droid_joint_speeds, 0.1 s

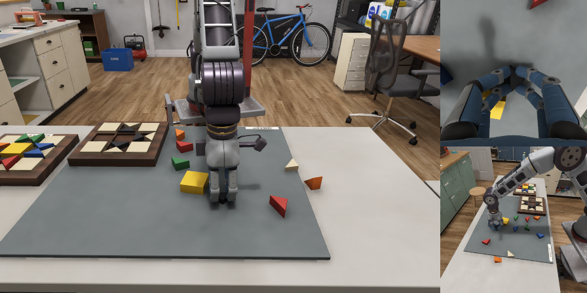R joints 10 40 89 0 51 0, 915 -107 28, 1 0 -100, 99 -17 1, 7, tips 18 -11 146, 18 11 146, -18 10 146, -18 -12 146. Torso joints 345. Camera 1404 -242 443, -83 22 -50, 26 97 0

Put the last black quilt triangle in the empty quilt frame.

[0.00, -0.04, -0.01, 0.00, 0.06, 0.00, 1.00, 0.000, 0.000, 0.000, 0.000, 0.000, 0.000, 0.000, 0.000, 0.000, 0.000, 0.000, 0.000, 0.000]
